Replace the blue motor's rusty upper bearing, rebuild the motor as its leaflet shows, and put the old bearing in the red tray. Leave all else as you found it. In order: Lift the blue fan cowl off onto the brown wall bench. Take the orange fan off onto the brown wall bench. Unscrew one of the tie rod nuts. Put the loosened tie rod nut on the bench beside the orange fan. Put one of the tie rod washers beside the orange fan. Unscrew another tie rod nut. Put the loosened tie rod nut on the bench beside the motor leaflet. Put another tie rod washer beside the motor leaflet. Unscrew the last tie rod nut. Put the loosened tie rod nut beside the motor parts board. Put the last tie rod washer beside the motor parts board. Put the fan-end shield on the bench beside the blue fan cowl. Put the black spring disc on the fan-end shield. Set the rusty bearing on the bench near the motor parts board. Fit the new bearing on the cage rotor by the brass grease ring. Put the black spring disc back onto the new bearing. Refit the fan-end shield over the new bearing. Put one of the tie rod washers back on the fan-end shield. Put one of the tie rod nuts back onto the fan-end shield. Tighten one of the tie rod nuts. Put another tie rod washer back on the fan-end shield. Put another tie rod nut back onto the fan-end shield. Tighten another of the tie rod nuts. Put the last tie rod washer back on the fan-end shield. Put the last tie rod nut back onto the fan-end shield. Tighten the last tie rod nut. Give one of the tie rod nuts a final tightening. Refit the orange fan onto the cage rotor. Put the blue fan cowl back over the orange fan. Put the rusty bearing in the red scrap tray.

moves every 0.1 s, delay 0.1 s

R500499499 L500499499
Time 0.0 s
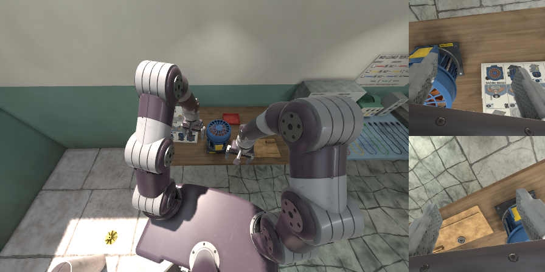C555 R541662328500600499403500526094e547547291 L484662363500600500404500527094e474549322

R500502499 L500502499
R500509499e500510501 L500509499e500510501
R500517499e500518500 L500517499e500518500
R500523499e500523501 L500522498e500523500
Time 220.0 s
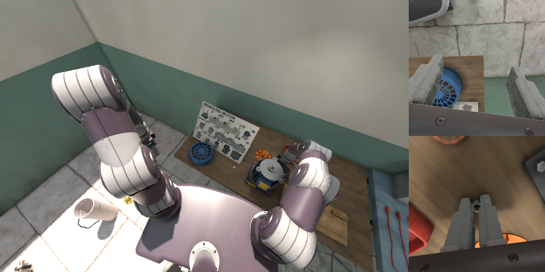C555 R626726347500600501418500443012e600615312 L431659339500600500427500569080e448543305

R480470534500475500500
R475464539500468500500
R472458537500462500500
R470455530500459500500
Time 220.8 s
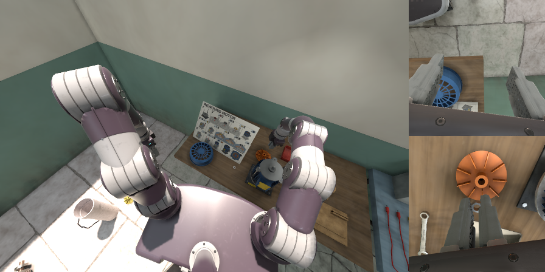C555 R607695368501600501498501400012e585593318 L431659339500600500427500569080e448543304

R489459455499461500500
R494466449498465500500
R497475453498473501500
R499483462499481501500
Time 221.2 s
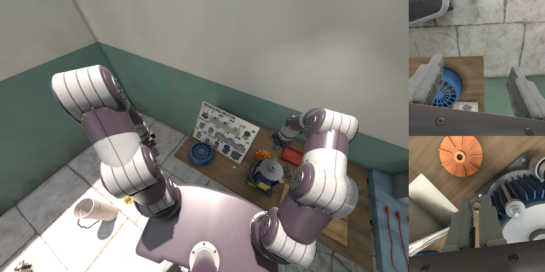C555 R602677352501600501552501415012e581570307 L431659339500600500427500569080e448543305

R500492474499489500500
R501499485499494500500
R500505492
R500507497
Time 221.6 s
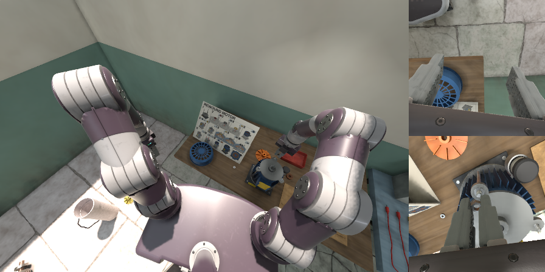C555 R602673341500600501568500427012e580563300 L431659339500600500427500569080e448543305

R501507498
R501506499
R500503499
hold
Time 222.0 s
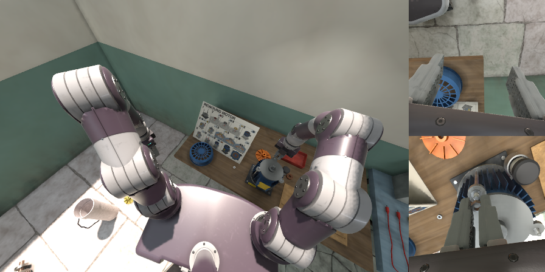C555 R602676340500600500569500427012e581565301 L431659339500600500427500569080e448543305

hold
R500504499
R500509499
R500509499
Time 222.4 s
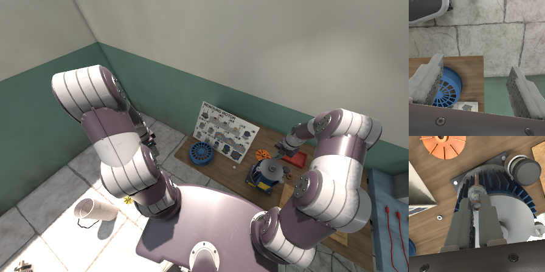C555 R602677340500600500569500427012e581566302 L431659339500600500427500569080e448543305

R500507499
R500505499
R499505499
R499504499
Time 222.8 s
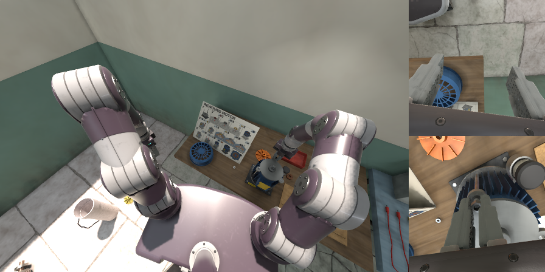C555 R602681340500600500569500427012e582568303 L431659339500600500427500569080e448543305

R500504499
hold
hold
R499502499500524500500
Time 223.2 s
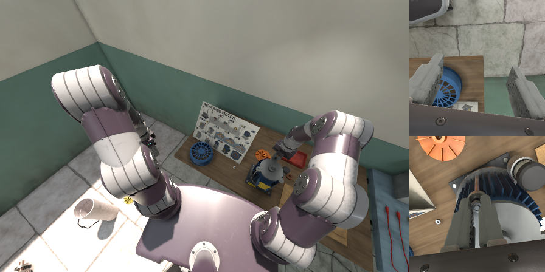C555 R602682340500600500568500427012e582569304 L431659339500600500427500569080e448543305

R499502499500548500500
R499502499500558501500
R499502499500559501500
R499502499501560501500
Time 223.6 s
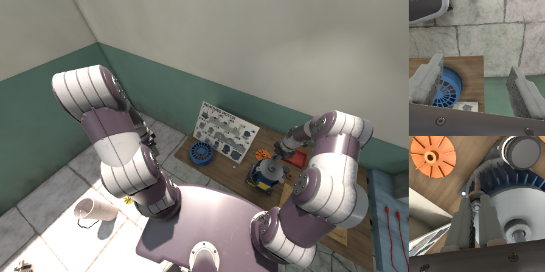C555 R602682340500600500520500402012e582569304 L431659339500600500427500569080e448543305

R499502499501560500500
R500502499501560501500
R500502499501559501500
R500501499500559501500
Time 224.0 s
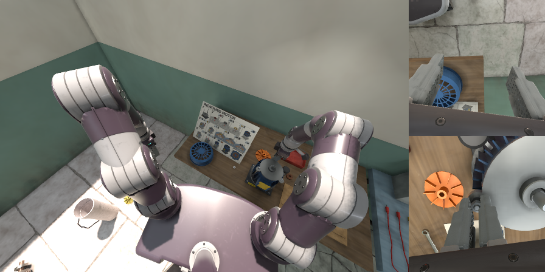C555 R602682340500600500438500422012e583569304 L431659339500600500427500569080e448543305

R500501500500559501500
R500501500500560500500
R500501500501560500500
R500501499501560500500
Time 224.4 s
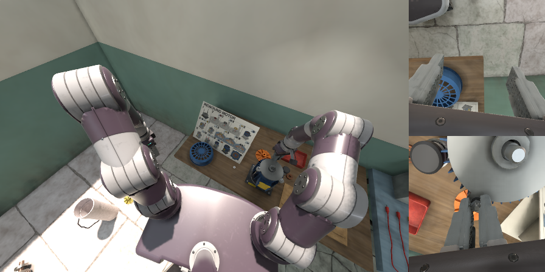C555 R602682340500600500400500497012e583569304 L431659339500600500427500569080e448543305

R500501499501559501500
R500501499501559501500
R501501499500559500500
R501501499500559500500
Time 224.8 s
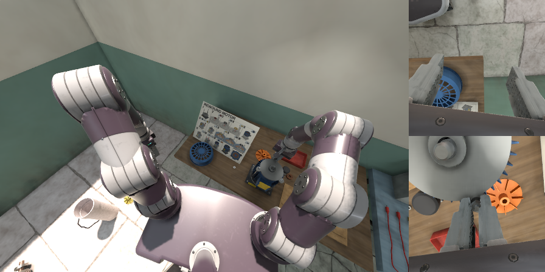C555 R602682340500600500434500575012e583569304 L431659339500600500427500569080e448543305

R501501499501559500500
R500501499501560500500
R500501499501560500500
R500501498501559500500
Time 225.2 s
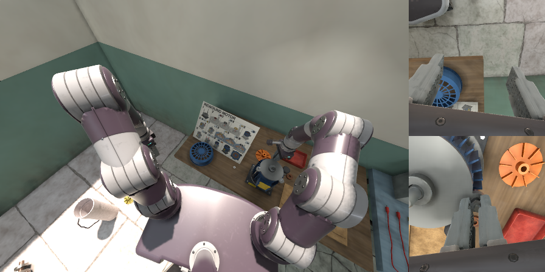C555 R602682340500600500515500599012e583569304 L431659339500600500427500569080e448543305

R500501498501559501500
R500501498501559501500
R500501498500556500500
R500501498500535500500
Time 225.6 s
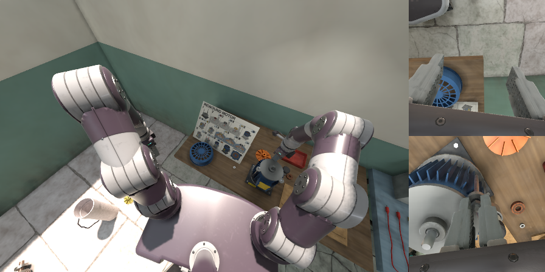C555 R602683340500600500585500552012e583569304 L431659339500600500427500569080e448543305

R500501498500513500500
R500501498500503500500
hold
R500499499500500500500
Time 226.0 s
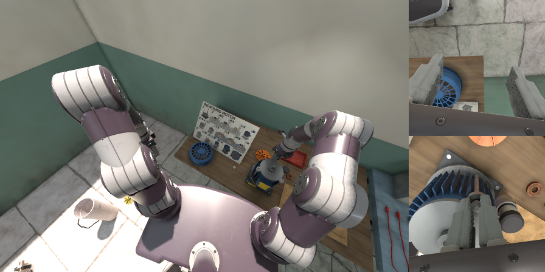C555 R602683340500600500597500523012e583569304 L431659339500600500427500569080e448543305

hold
hold
hold
R500499499500500500514
R500499499500500500509
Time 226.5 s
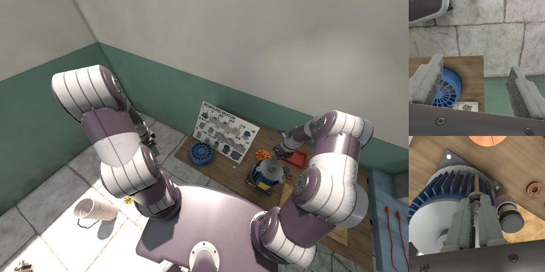C555 R602682340500600500597500523015e582569304 L431659339500600500427500569080e448543305

R500499499500498500500
R500499499500481500500
R500500499500458500500
R500500499500445500500
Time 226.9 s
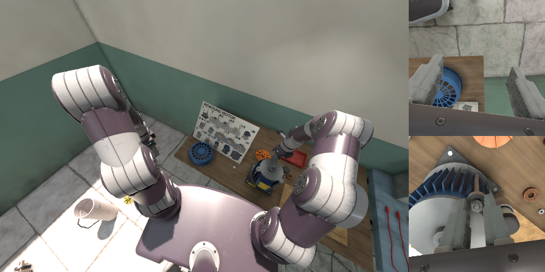C555 R602682340500600500591500542021e582569304 L431659339500600500427500569080e448543305

R500499499500442500500
R500499499500441500500
R500499498500441500500
R500499498500441500500
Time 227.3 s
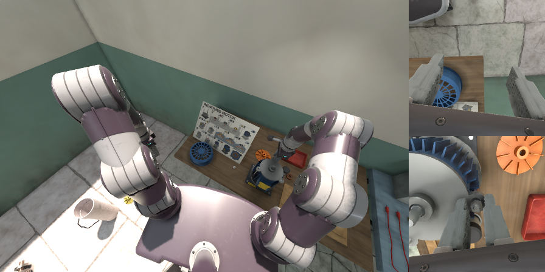C555 R602683340500600500527500596021e583569304 L431659339500600500427500569080e448543305

R500499499500442500500
R500500499500442500500
R500500499500442500500
R500499499500441499500
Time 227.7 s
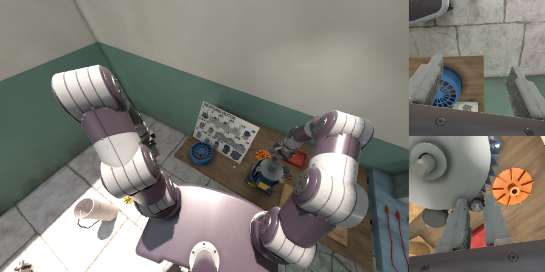C555 R602683340500600500444500583021e583569304 L431659339500600500427500569080e448543305

R500499499500441499500
R500499499500441500500
R500499499499441500500
R500499499500442499500
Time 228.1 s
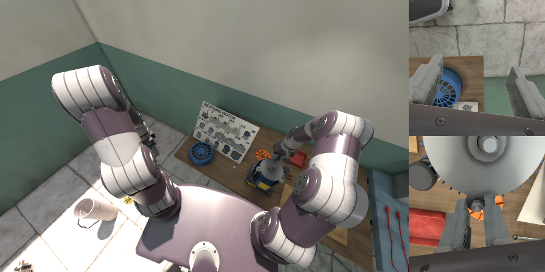C555 R602682340500600500400500510021e583569304 L431659339500600500427500569080e448543305

R500500499500442499500
R500499499500441500500
R500499499500441500500
R500499499500442500500
